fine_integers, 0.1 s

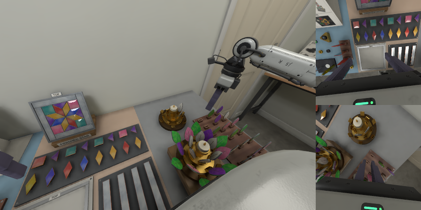R 376 -435 135, 4 15 -99, 45 -88 -11, 20. L 350 270 219, 0 0 -100, 0 -100 0, 128. Base. Camera 145 -37 478, 67 -34 -66, -44 -90 0
37606,-43477,13482,-29244,-6973,-1138,2019,34995,26974,21892,31405,18,-2,12800,0,0,0

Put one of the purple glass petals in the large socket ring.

36465,-45926,12929,-27527,-12401,-1306,2019,35016,26955,21887,31411,21,0,12800,-6,8,2
